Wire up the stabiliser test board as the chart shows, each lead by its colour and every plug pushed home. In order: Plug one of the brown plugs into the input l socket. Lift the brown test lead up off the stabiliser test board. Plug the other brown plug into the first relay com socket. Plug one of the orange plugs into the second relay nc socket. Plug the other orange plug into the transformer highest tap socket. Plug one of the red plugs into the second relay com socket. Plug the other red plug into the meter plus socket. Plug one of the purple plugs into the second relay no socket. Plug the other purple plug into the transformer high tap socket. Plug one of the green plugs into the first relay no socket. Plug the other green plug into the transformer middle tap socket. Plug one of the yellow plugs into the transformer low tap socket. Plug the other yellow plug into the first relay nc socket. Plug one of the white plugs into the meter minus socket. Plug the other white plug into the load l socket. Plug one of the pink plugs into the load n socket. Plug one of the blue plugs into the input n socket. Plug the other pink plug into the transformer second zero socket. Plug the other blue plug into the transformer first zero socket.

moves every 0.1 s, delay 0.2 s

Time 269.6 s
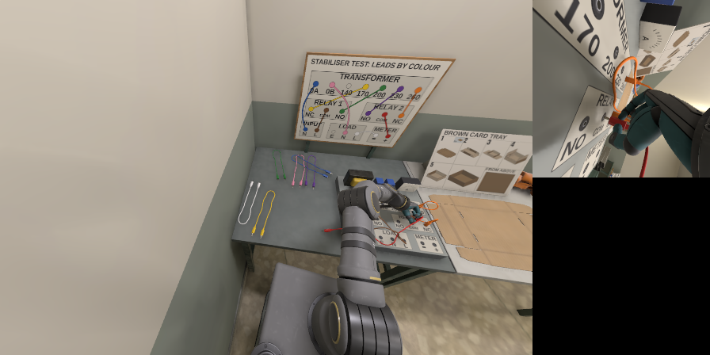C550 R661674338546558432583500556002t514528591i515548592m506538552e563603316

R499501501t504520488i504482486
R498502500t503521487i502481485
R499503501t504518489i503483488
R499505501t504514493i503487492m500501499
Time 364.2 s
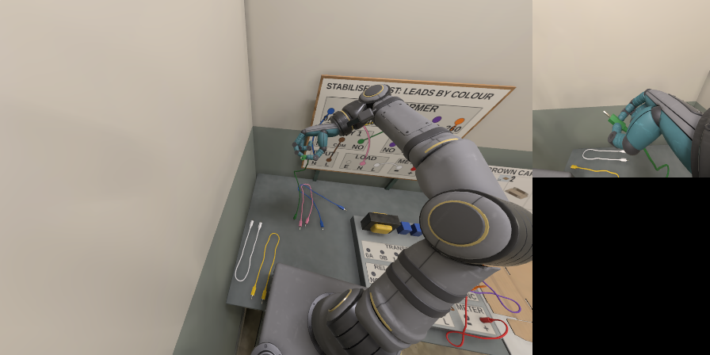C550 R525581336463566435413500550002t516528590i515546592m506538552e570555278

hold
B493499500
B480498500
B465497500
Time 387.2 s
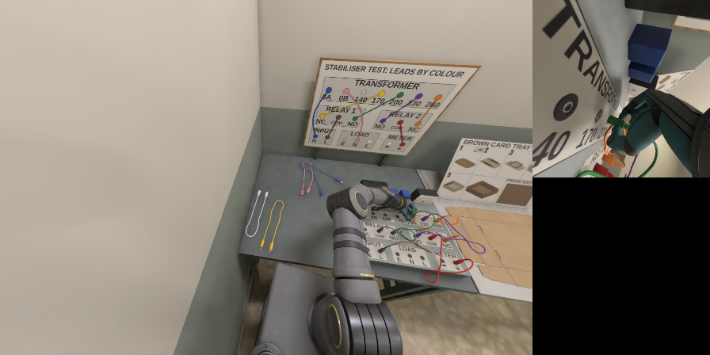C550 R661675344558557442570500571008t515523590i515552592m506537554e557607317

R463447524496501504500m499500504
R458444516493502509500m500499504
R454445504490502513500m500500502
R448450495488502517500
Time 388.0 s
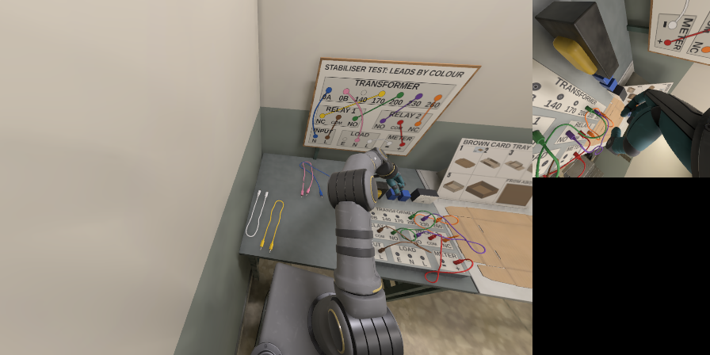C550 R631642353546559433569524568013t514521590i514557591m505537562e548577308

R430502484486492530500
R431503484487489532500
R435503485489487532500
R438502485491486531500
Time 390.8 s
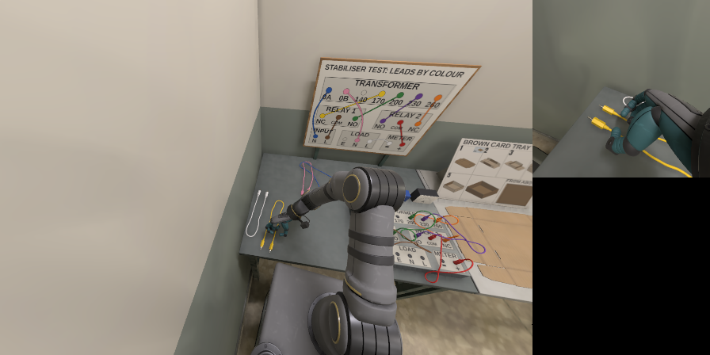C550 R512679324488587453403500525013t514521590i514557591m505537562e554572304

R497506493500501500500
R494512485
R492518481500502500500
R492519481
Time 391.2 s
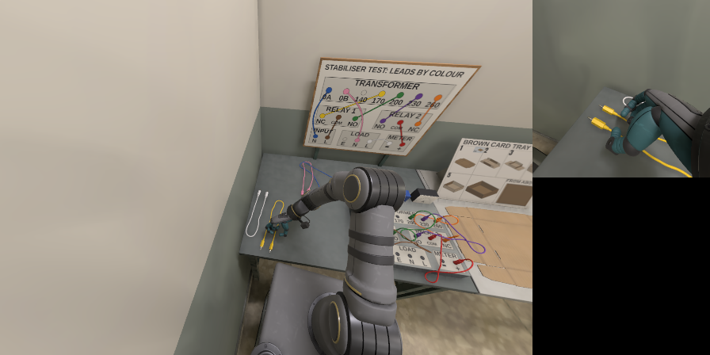C550 R511680324487587453403500526013t514521590i514557591m505537562e554572305

R494519486500502500500
R497518491
R500514496
R503509498
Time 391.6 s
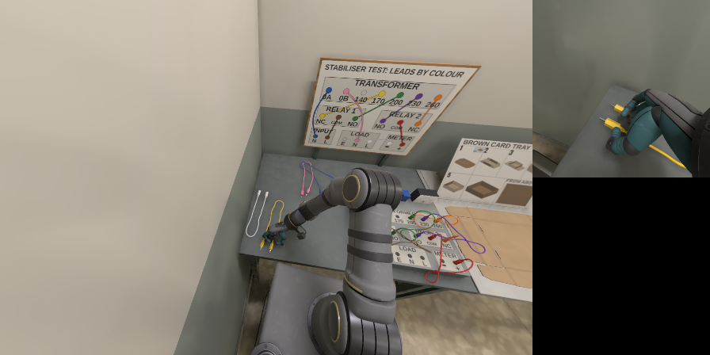C550 R508686317486587453404500528013t514521590i514557591m505537562e555575307

R503506499
R502505500
R501504500
hold
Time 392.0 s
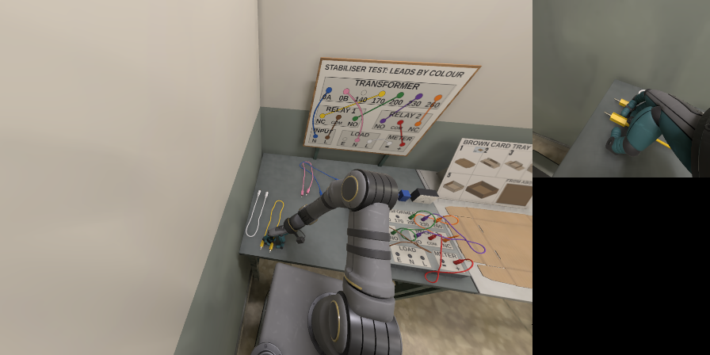C550 R508691316486587453404500528013t514521590i514557591m505537562e557579309

Rm500500501
hold
Rt500500501
Rt500502501i500497501
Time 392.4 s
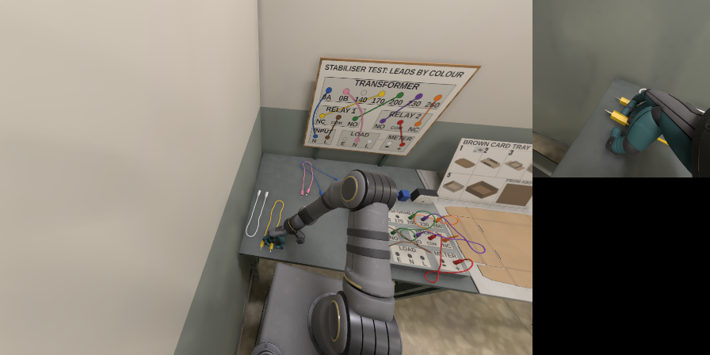C550 R508692316486587453404500528013t514522590i514557591m505537562e557579309

Rt500505500i500495500
hold
Rt500504500i500501500
hold
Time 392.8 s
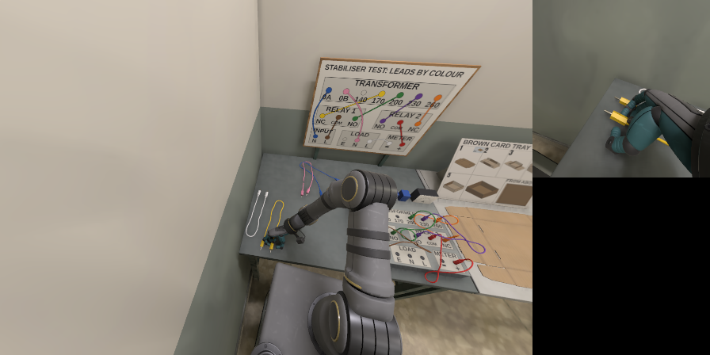C550 R508691316486587453404500528011t515523591i514556592m505537562e557579309

hold
Rt500502500
Rt500503500
Rt499503500
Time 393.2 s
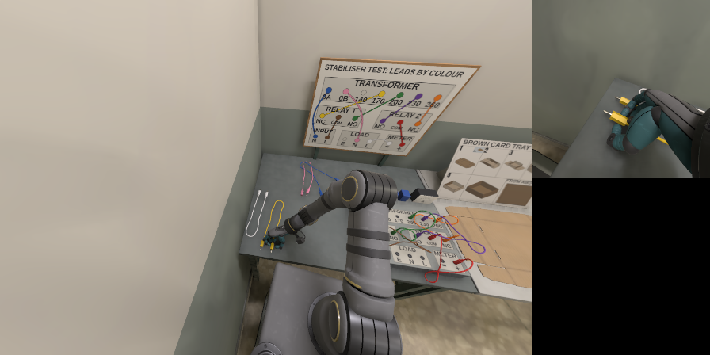C550 R509691316486587453404500528008t515526590i515556591m505537562e557579309

hold
hold
R500499500
R499498500
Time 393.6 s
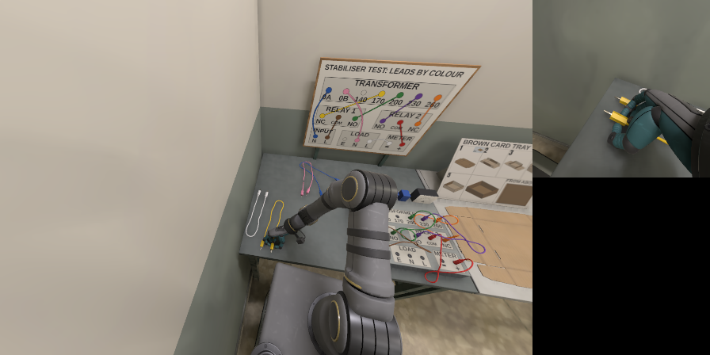C550 R509691316486587453404500528006t515528591i515556591m505537562e557579309

Rt500499499i500498499
Rt501503497i501493497m500500498
Rt501508495i502489495m500500497
Rt500498501i500500501m500500501
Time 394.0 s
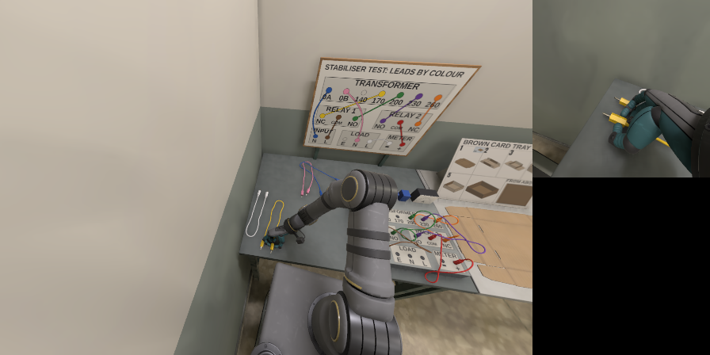C550 R508691316486587453404500528005t515528590i515556591m505537562e557579309

Ri500501501m500500502
Rt500502499i500497499m500500499
Rt500508496i501491496
Rt501511495i502489496m500500497
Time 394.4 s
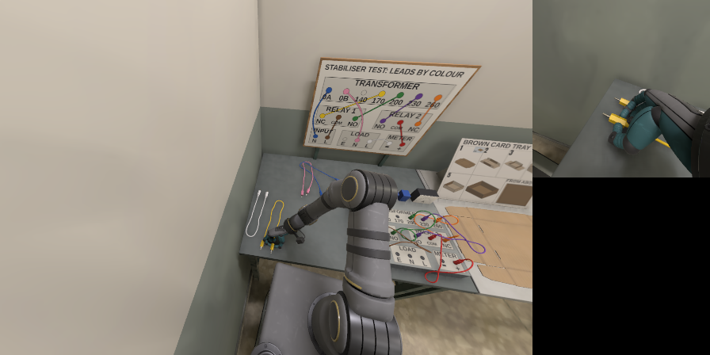C550 R508691316486587453404500528004t515528590i515553590m505537562e557579309

Rt501510495i502490496m500500497
Rt501511495
Rt501512494i501489494m500500497
hold
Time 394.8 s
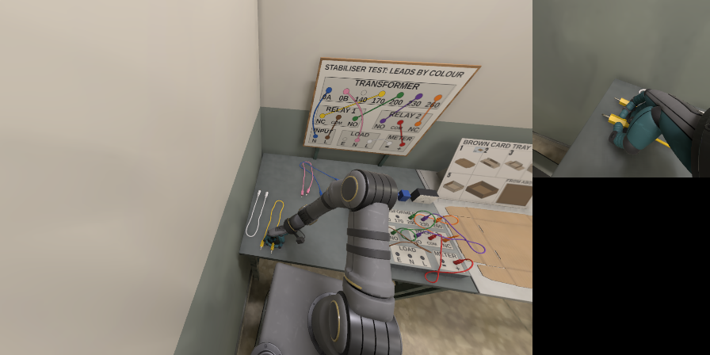C550 R508691316486587453404500528001t515529590i516551590m505537558e557579309

Ri502489495m500500497
hold
hold
R501498500m500501498
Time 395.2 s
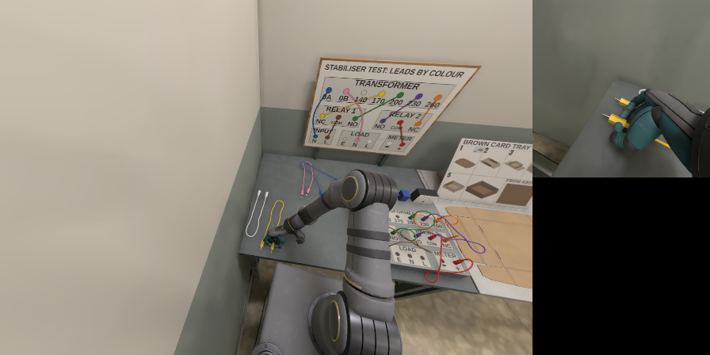C550 R508691316486587453404500528001t515530590i515550591m505537555e557579309

R501486500
R502471500499500500500
R504456501495501497500
R507447502489502494500
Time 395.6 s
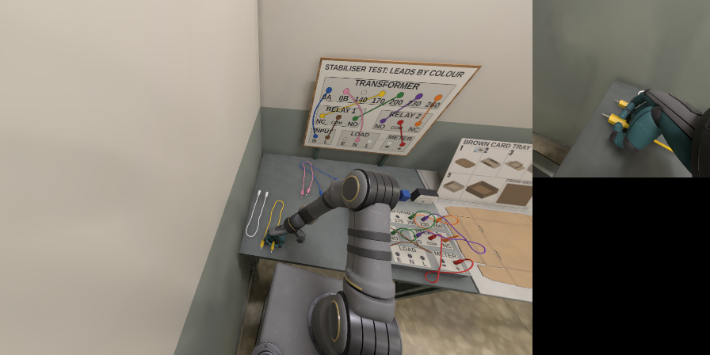C550 R508688316486587453404500528001t515530590i515550591m505538553e556578308

R509439503483503489500t502512493i503488493
R512434504479504485500
R516433504477506480500
R520436504477507477500
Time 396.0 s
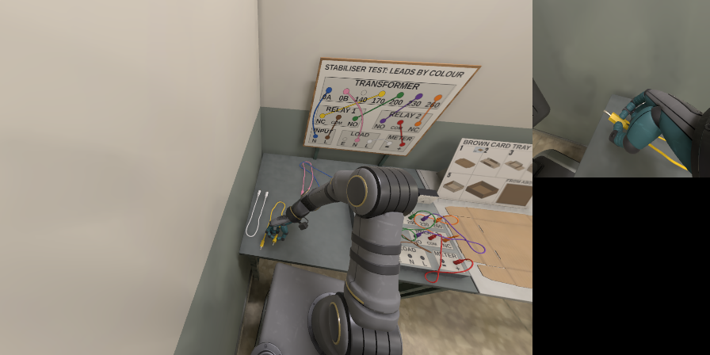C550 R511668317492581442406513530001t515530590i515550591m505538553e552565299

R526445505479508475500
R532454506481508474500
R539465507483508472500
R543473507485509471500
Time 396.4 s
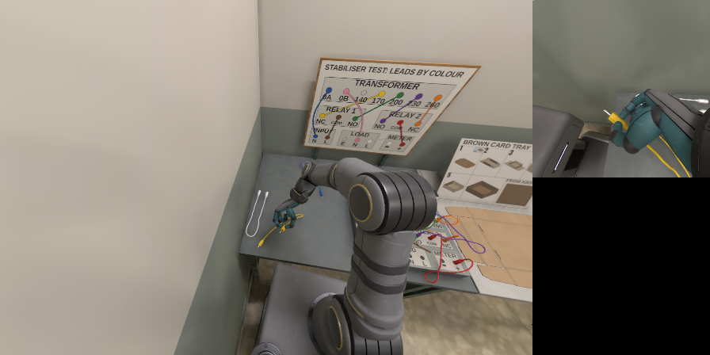C550 R519646318506563423417546531001t516530590i515550591m505538553e547556289

R546481507488509469500
R547487506490509469500
R548492506492510468500e494505507
R548496507495510467500
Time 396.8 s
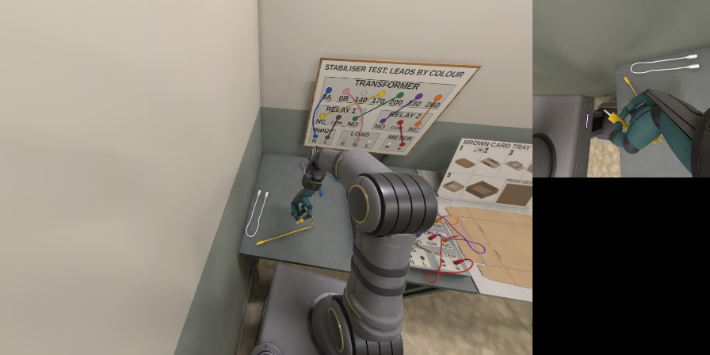C550 R535636320516545412443577529001t516530590i515550591m505538553e546556287

R547499507497510466500
R546500506500509467500
R545501505502509468500
R544501505504508469500
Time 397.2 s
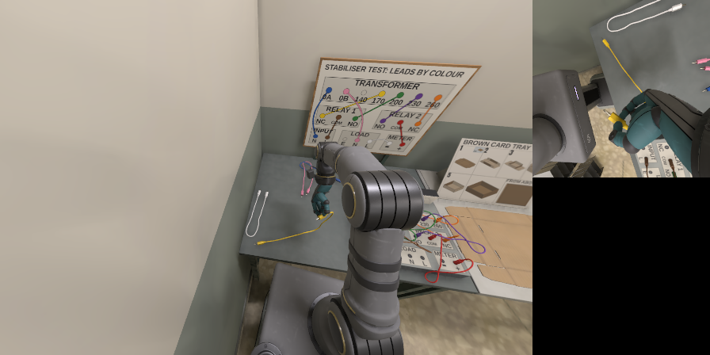C550 R552634322520532407483594529001t516530590i515550591m505538553e544557290

R544501505506508469500t500512494
R544500506509508469500
R545501505511508469500
R545503505512507469500
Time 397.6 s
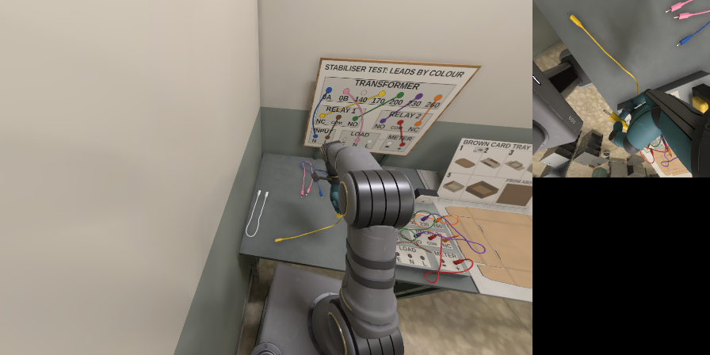C550 R567634323520529407523591534001t515530590i515550591m505538553e543558291

R546505505514506470500
R547508505516506470500
R546512505518505472500
R544518505519504473500
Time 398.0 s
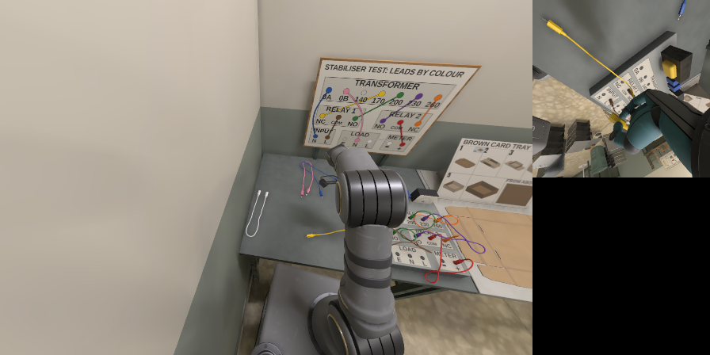C550 R584636325523536410558570542001t515530590i515550591m505538553e542559291

R539526504520503474500
R535534503521502475500
R528544502522501477500
R522550501522500479500
